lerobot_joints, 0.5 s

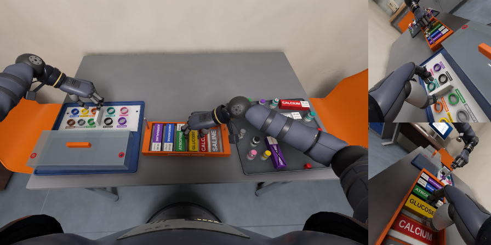R joints 39 38 -64 99 84 -50 -47, 436 -40 772, 0 18 -98, 6 98 18, 29, tips 15 24 124, 24 67 126, 6 68 125, -10 43 56, -22 41 51. L joints 53 51 -53 60 105 -83 -90, 549 370 822, 0 0 -100, -3 100 0, 34, tips 15 -23 124, 24 -71 125, 7 -71 125, -10 -40 66, -21 -39 59. Torso joints 679. Base. Head -1 58. Camera 119 0 1376, 53 -1 -85, -1 -100 0
{"right_j1.pos": 39.1, "right_j2.pos": 38.3, "right_j3.pos": -64.2, "right_j4.pos": 99.4, "right_j5.pos": 84.0, "right_j6.pos": -49.7, "right_j7.pos": -46.7, "right_grip.pos": 30, "right_thumb_x.pos": 14.6, "right_thumb_y.pos": 23.5, "right_thumb_z.pos": 124.2, "right_index_x.pos": 24.3, "right_index_y.pos": 67.3, "right_index_z.pos": 125.8, "right_middle_x.pos": 6.4, "right_middle_y.pos": 68.3, "right_middle_z.pos": 125.3, "right_ring_x.pos": -10.0, "right_ring_y.pos": 43.0, "right_ring_z.pos": 55.5, "right_little_x.pos": -21.8, "right_little_y.pos": 41.4, "right_little_z.pos": 50.7, "left_j1.pos": 52.7, "left_j2.pos": 50.9, "left_j3.pos": -52.8, "left_j4.pos": 60.0, "left_j5.pos": 104.6, "left_j6.pos": -82.9, "left_j7.pos": -90.1, "left_grip.pos": 35, "left_thumb_x.pos": 15.2, "left_thumb_y.pos": -22.6, "left_thumb_z.pos": 124.4, "left_index_x.pos": 23.7, "left_index_y.pos": -71.1, "left_index_z.pos": 125.3, "left_middle_x.pos": 6.8, "left_middle_y.pos": -71.3, "left_middle_z.pos": 125.3, "left_ring_x.pos": -10.0, "left_ring_y.pos": -40.4, "left_ring_z.pos": 66.3, "left_little_x.pos": -21.0, "left_little_y.pos": -39.0, "left_little_z.pos": 59.4, "t1.pos": 679.2, "forward.pos": 0.0, "left.pos": 0.0, "turn_left.pos": 0.0, "pan.pos": -0.5, "tilt.pos": 57.8}

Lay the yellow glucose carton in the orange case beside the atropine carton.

{"right_j1.pos": 38.8, "right_j2.pos": 38.4, "right_j3.pos": -64.2, "right_j4.pos": 99.1, "right_j5.pos": 84.1, "right_j6.pos": -49.5, "right_j7.pos": -47.3, "right_grip.pos": 15, "right_thumb_x.pos": 15.7, "right_thumb_y.pos": 29.6, "right_thumb_z.pos": 123.2, "right_index_x.pos": 23.3, "right_index_y.pos": 63.3, "right_index_z.pos": 124.8, "right_middle_x.pos": 6.4, "right_middle_y.pos": 65.3, "right_middle_z.pos": 124.3, "right_ring_x.pos": -10.1, "right_ring_y.pos": 43.2, "right_ring_z.pos": 55.1, "right_little_x.pos": -21.4, "right_little_y.pos": 41.4, "right_little_z.pos": 50.8, "left_j1.pos": 52.7, "left_j2.pos": 50.9, "left_j3.pos": -52.8, "left_j4.pos": 60.0, "left_j5.pos": 104.6, "left_j6.pos": -82.9, "left_j7.pos": -90.1, "left_grip.pos": 35, "left_thumb_x.pos": 15.1, "left_thumb_y.pos": -22.4, "left_thumb_z.pos": 124.4, "left_index_x.pos": 23.9, "left_index_y.pos": -70.8, "left_index_z.pos": 125.5, "left_middle_x.pos": 6.8, "left_middle_y.pos": -71.5, "left_middle_z.pos": 125.4, "left_ring_x.pos": -9.3, "left_ring_y.pos": -40.5, "left_ring_z.pos": 66.0, "left_little_x.pos": -21.4, "left_little_y.pos": -39.0, "left_little_z.pos": 59.0, "t1.pos": 679.2, "forward.pos": 0.0, "left.pos": 0.0, "turn_left.pos": 0.0, "pan.pos": -0.6, "tilt.pos": 57.7}
